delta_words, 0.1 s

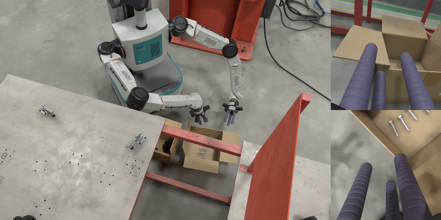R 221 1745 916, 25 97 -5, -21 0 -98, 40. L 421 1802 925, -33 2 -94, -87 -40 30, 41. Camera 1989, -1 87 50, 100 1 0

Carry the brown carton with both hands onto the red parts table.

R down 19 L down 19 tipaway 0
